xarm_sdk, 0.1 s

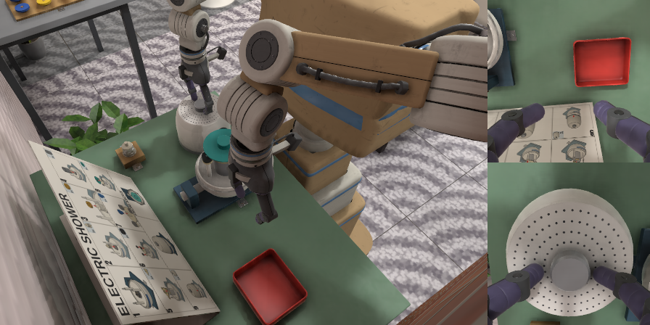R 260 -182 125, 0 0 -100, 0 100 0, 44, tips 0 -31 145, 0 30 146. L 369 204 258, 0 0 -100, 1 100 0, 44, tips 0 31 146, 0 -30 147. Base. Camera 565 477 831, -33 -49 -80, -83 56 0
right.set_servo_cartesian([259.7, -182.4, 124.8, 179.8, -0.1, 179.9])
right.set_gripper_position(296)
right.move_thumb(0.0, -30.6, 145.2)
right.move_index(0.0, 29.9, 146.2)
left.set_servo_cartesian([368.8, 204.3, 257.7, -179.8, -0.3, 179.4])
left.set_gripper_position(295)
left.move_thumb(0.0, 30.6, 146.0)
left.move_index(0.0, -29.7, 146.5)
base.move(0.0, 0.0, 0.0)

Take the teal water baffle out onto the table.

right.set_servo_cartesian([259.7, -182.2, 124.8, 179.7, -0.1, 179.9])
right.set_gripper_position(340)
right.move_thumb(0.0, -33.8, 146.2)
right.move_index(0.0, 33.5, 146.2)
left.set_servo_cartesian([368.7, 204.4, 257.8, -179.7, -0.3, 179.4])
left.set_gripper_position(298)
left.move_thumb(0.0, 30.9, 146.3)
left.move_index(0.0, -30.1, 146.6)
